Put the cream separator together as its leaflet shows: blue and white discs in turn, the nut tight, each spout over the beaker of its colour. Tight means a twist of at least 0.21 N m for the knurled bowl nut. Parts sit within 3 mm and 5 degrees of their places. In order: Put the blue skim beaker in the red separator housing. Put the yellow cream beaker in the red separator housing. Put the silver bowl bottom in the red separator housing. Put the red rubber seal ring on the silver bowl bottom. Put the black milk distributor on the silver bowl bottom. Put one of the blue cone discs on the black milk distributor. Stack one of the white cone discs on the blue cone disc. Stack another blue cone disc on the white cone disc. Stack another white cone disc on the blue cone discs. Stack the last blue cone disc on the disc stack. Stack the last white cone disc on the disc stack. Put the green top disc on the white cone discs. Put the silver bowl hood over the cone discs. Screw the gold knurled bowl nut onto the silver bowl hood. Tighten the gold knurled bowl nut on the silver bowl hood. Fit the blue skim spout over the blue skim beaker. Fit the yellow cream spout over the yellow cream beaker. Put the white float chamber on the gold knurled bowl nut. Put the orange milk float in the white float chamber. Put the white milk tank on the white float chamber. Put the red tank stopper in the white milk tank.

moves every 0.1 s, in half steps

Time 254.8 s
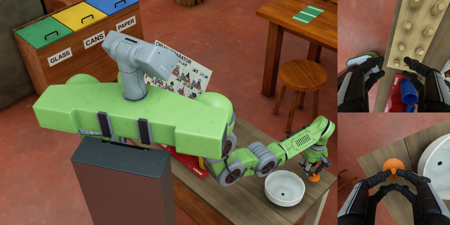C543 R625840519501600500407501463007t518489646i518512646m482506643r482495644e559773478 L437829597500600500558500581042t518529647i518471647m482471646r482529647e427778522

R417426531t500518491i500474486m500481490r500519489
R412432534t500520490i500472485m500480489r500521488
R408440536r500520488
R406444538t500518491i500474486m500482490r500519489
R403450538
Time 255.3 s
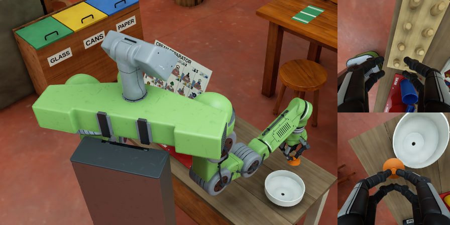C543 R603823527501600500407501463007t518489646i518512646m482505643r482495643e545772477 L436829597500600500558500581042t518529647i518471647m482471646r482529647e427778522

R402454537t500517492i500475488m500483491r500517491
R401456538
R399458540500502503500t500516492i500476488m500484491
R399460540m500485492r500516491e463480503
R398462538i500477489r500516492e468482506
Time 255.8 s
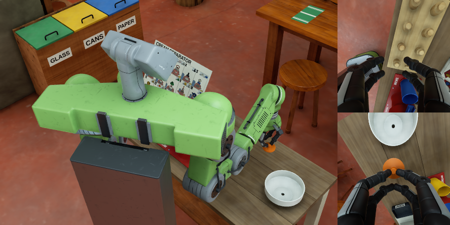C543 R581813536501600500407501463007t518489646i518512646m482506643r482495644e534767476 L436829597500600500558500581042t518529647i518471647m482471646r482529647e427778522

R396464540t500515493 Le500502503
R396468540
R396468540
R396468540
R396470540e476480522
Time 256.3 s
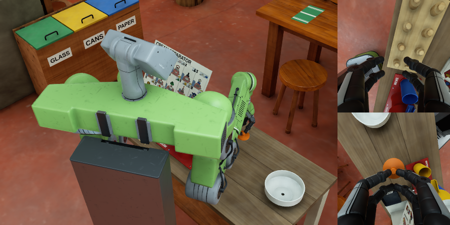C543 R553803548501600500407501464007t518489646i518512646m482505643r482495644e526761478 L436829597500600500558500581042t518529647i518471647m482471646r482529647e427778522

R396472540i500478490m500486493r500515492e476484527
R396474540
R395476541
R396478540
R396478540r500514492
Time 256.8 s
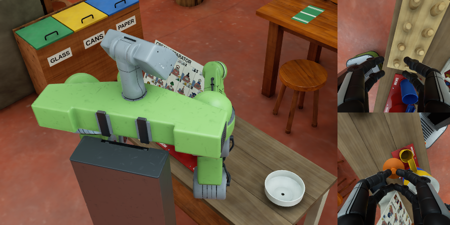C543 R526797559501600500407501464007t518489646i518512646m482506643r482495644e519756485 L436829597500600500558500581042t518529647i518471647m482471646r482529647e427778522

R396480540t500514493m500487493
R396484540
R405490536
R414498531t500515493i500478489m500486492r500515492
R438506523
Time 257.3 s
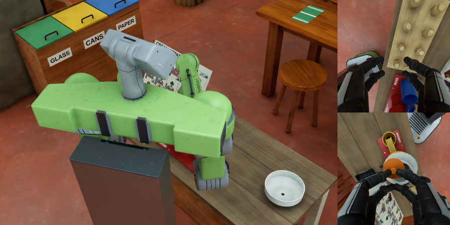C543 R501794569501600499407501463007t518489646i518512646m482506643r482495643e510750495 L436829597500600500558500581042t518529647i518471647m482471646r482529647e427778522

R461510514
R483508504
Rt500511495i500484493m500492496r500509496
R503500497t500506497i500490496m500497499r500503499
hold
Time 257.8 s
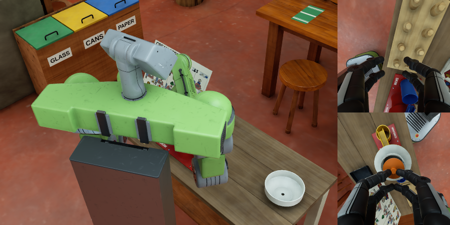C543 R495796571500600500407500463008t518488646i518512646m482507643r482495644e508751497 L436829597500600500558500581042t518529647i518471647m482471646r482529647e426778522

Rt500508497i500489496r500504498
Ri500488495m500494498r500506497
Rt500509496i500487495
hold
Ri500488495
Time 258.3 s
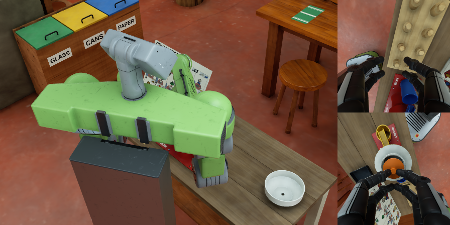C543 R496796571500600500407500463008t518488646i518512646m482507644r482494644e508751496 L436829597500600500558500581042t518529647i518471647m482471646r482529647e426778522

hold
hold
hold
R503500497
R504500495
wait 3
Rt500508497m500513502r500488502
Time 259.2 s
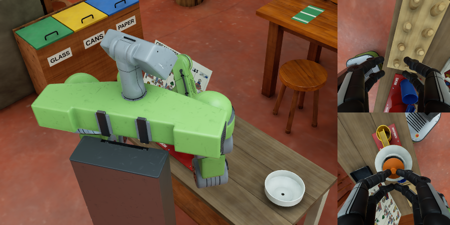C543 R496796571500600500407500463008t518488646i518512646m482507644r482494644e508751496 L436829597500600500558500581042t518529647i518471647m482471646r482529647e427778522

Rm500515503r500485503
Rm500517504r500484504
Rm500517503r500483503
Rm500516502r500484502
Rm500515500r500485500
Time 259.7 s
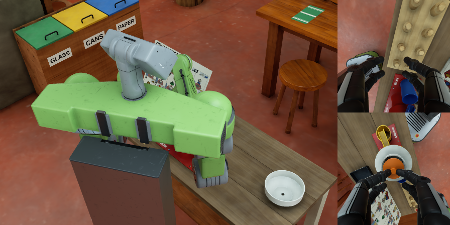C543 R496796571500600500407500463008t518488646i518512646m482527648r482475648e508751496 L436829597500600500558500581042t518529647i518471647m482471646r482529647e427778522

Rm500514499r500486499
Rm500513499r500486499
hold
hold
hold
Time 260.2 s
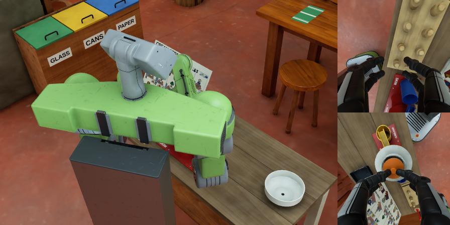C543 R496796571500600500407500463008t518488646i518512646m482546648r482454647e508751496 L436829597500600500558500581042t518529647i518471647m482471646r482529647e427778522

hold
R501514498
R501530498
R501538498
R501534498
R501526498
